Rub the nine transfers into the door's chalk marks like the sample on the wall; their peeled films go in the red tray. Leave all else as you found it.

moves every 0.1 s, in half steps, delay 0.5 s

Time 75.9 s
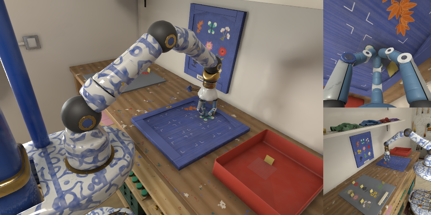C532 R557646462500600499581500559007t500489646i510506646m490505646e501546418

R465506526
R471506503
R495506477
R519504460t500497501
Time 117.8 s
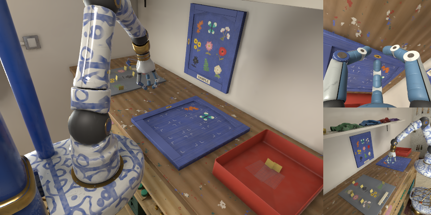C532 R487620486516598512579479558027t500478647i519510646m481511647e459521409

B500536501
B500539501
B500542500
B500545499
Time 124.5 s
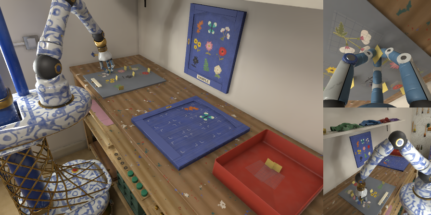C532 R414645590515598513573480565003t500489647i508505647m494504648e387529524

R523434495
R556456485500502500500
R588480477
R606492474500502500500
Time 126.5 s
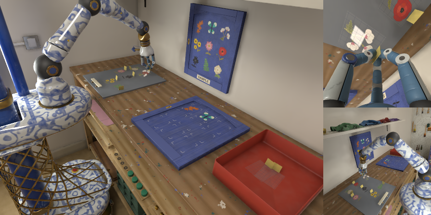C532 R484629571516598513578480560000t500491646i507504646m495503647e418535513

B500484499
B500478499
B500472499
B499466499
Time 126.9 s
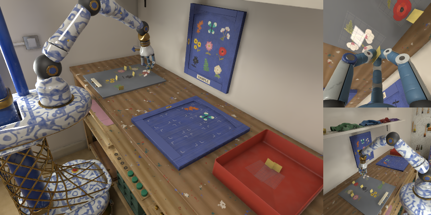C532 R483629571516598513578479560000t500491646i507504646m495503647e418534513

B499460499
B499455498
B500450498
B499446498
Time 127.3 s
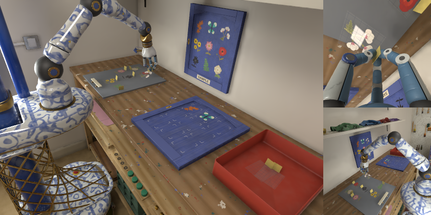C532 R489629564516598513578479559000t500491646i507504646m495503647e423534506

B498441496
R545518477502502505500 B498437496
B497433493
B498434498
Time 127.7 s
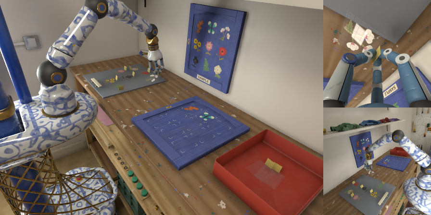C532 R497627548518598512577479560000t500491646i507504646m495503647e434535491

B499436500
B500435499
B502434501
B502432502
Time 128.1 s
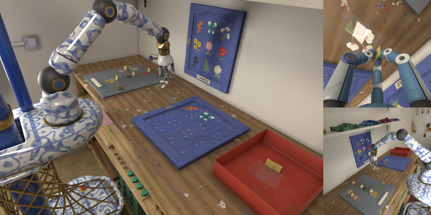C532 R516629526516598512579480558000t500491646i507504646m495503647e453537468

B499435500
R497504496 B498438498
B499442496
B499445497
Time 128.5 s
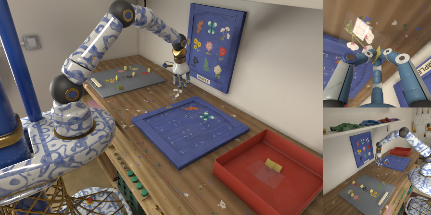C532 R535632506515598511580481558000t500491646i507504646m495503647e467534444

B499448497
B499449495
B501458498
B501465499
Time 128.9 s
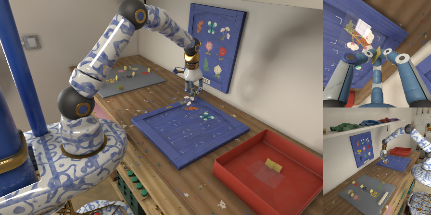C532 R547629481516598512579480557000t500491646i507504646m495503647e480532421

B499470499
B499476499
B500482500
B500488500
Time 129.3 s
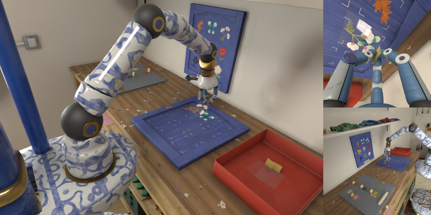C532 R559629464516598512580480557000t500491646i507504646m495503647e493535408

hold
hold
hold
hold
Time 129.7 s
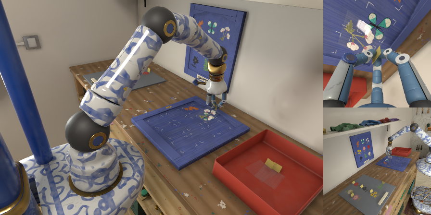C532 R566629454517598512580480557000t500491646i507504646m495503647e499535399

hold
hold
R520518493
R542534486500498500500
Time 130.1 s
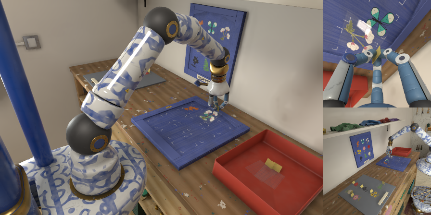C532 R566629453517598512580480557000t500491646i507504646m495503647e500535398

R554544481
R550544484
R539540487
R527538492
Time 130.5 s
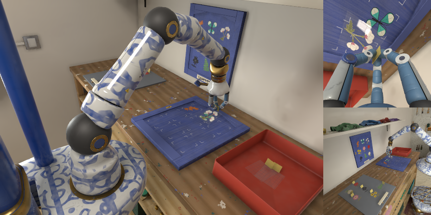C532 R568630452517598512580480557000t500491646i507504646m495503647e501536398

R514534499501498498500
R506528501
R502518501
hold
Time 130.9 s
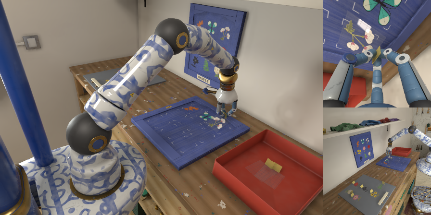C532 R578638449516598512579480557000t500491646i507504646m495503647e508543398

Ri493495496
hold
hold
hold
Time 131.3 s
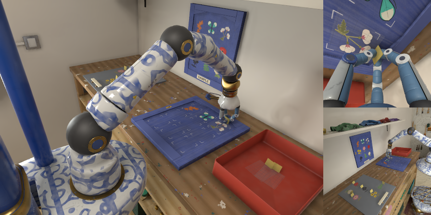C532 R580644449516598512579480558000t500491646i507505646m495504647e511546399

R500504500
hold
R500504500
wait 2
Rt500503499i497497498m504497498
Rt500501500i499500500m501500500
Rt500499500i501500500m499500500
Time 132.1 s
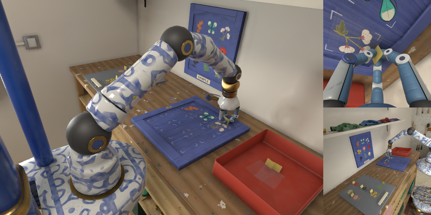C532 R580644449517598512579479558000t500491646i507505646m495504647e511547399

Rt500498500i501501500m499501500
Rt500497499i502501499m498501499
Rt500497499i503501499m498501499
Rt500496500i504502500m496501500
Rt500498500i503501500m495502500
hold
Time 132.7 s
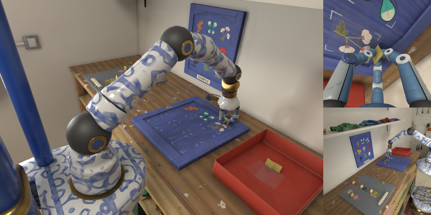C532 R580644449517598512579479558004t500489647i508506647m493505647e511547399

hold
R500490500
R500468500m499500500
R500462500t500500501
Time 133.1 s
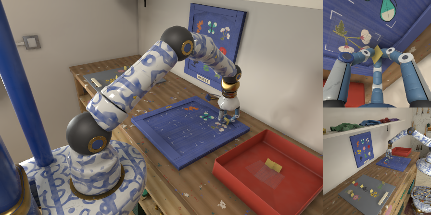C532 R580644449517598512579479558011t500485646i512508646m490506647e511547399

R500478500
hold
hold
hold
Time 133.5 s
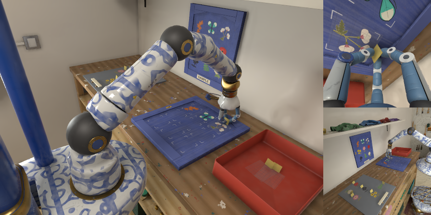C532 R580641449517598512579479558013t500485646i512508646m488508647e510545399

R477506501491500513500t500502499i500499500m501499499
R458510502482500524500t500508496i493495496m509495495
R457518504482500524500t500503500i499499500m502499500
R467526502487500520500t500504498i495497497m505497497
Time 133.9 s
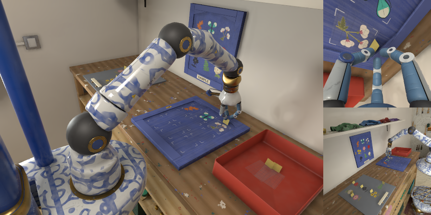C532 R580638449517598512579479558013t500485647i512508646m487508647e509544398

R482532499t500511494i486492491m513492491
R495534497t500501500i500499500m500499500
R507526488t500501500i499499500m501499500
R519518474t500499501i502501501m499501501
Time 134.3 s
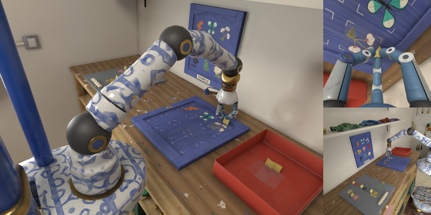C532 R573640449505600503580494559003t500491645i509505644m492505644e510548401

R528510461t500497502i502502503m497502503
R528508458t500502500i497498499m503498499
R506506472t500508496i489494493m511494493
R479508493t500496502i502501502m497501502
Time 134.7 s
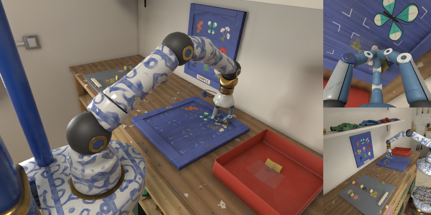C532 R571646448500600500581500559001t500491645i508504644m493504644e512552403

R464506519t500493503
R463506534t500494503i503501502
R471508520t500495502
R481510489499500502500t500496502i503501501m498502501
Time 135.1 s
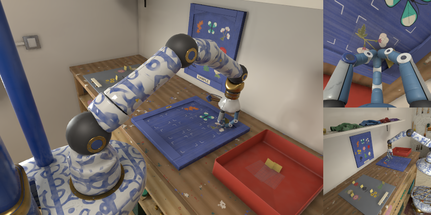C532 R575646441500600501581500559000t500494644i507504644m494504644e514551399

R502510467
R520510456t500496502m497501502
R511510463t500496502i502501501m497501502
R489510478t500496502
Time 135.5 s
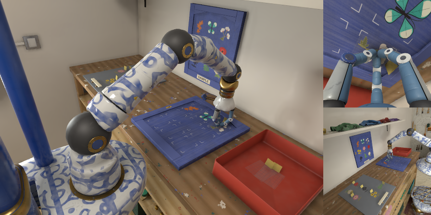C532 R569646445500600500581500559004t500490646i508505646m491505646e511548401

R471510507
R466510529t500495502m496501502
R463510525
R470510504t500496502
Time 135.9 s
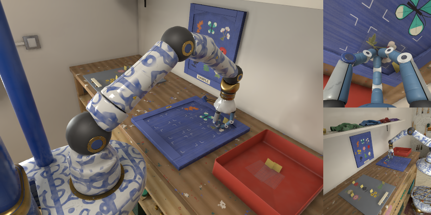C532 R570646438499600500581500559006t500489646i510506646m491506646e512546398

R494510478
R518510462i500500501
R527500460t500498501
R522492469
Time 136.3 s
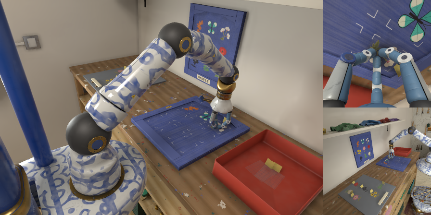C532 R564645441500600500581500559008t500488647i511506647m490506647e508544399

R511490483t500501499
Rt500502499i499500499m501500499
Rt500502499m502499499
hold
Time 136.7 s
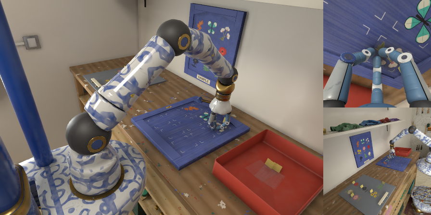C532 R566645435499600500581501559010t500486648i511506647m490506647e509542396

R503500504t500498500i502501500m499501500
R513486518t500492500i507504500m493504500
R526472535i507504500
R534470546
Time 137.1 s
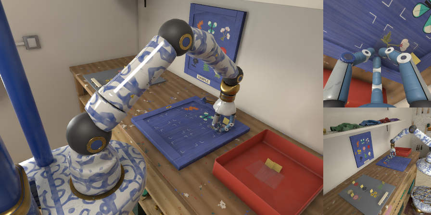C532 R567644433499600500581501559008t500488647i510506647m489506647e509541395

R538476548
R540484552
R539494549
R526502532
hold
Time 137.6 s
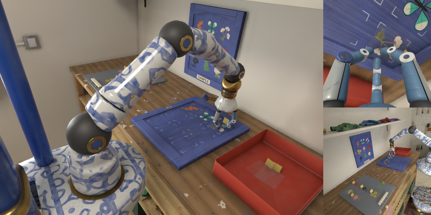C532 R571640438499600500581501559021t500481647i515509647m484509647e511545397

hold
hold
R506518501500502500500
R512532502
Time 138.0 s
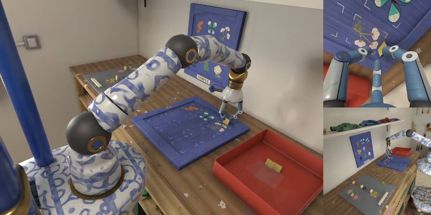C532 R579636448499600500581501559024t500480647i517510647m483510647e516556402

R511540501500502500500
R503536499
R496524498
hold
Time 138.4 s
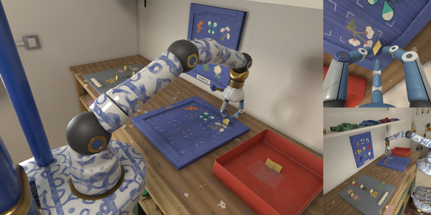C532 R580637449499600500581501559024t500480647i517510647m483510647e516557403

hold
hold
R498502499t500506500i495497500m505497500
R497504496500502500500
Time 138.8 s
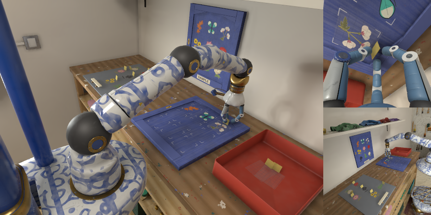C532 R581644449499600500581501558024t500480647i517510647m483510647e518561403

R497504496t500506500m505497500
R498502499t500506500i495497500m506497500
Rt500505500i495497500m506497500
Rt500506500i495497500m506497500
Rt500506499i495497499m506497499
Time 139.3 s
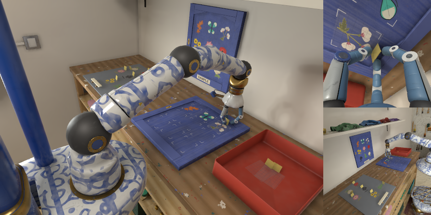C532 R580644449499600500582501558017t500484647i514508647m485508647e518560403

Rt500501499i495497499m502499499
Rt500503498i496497497m504496497
Rt500507496i493495495m508494494
R498502499501500498500t500509496i491494494m511493494
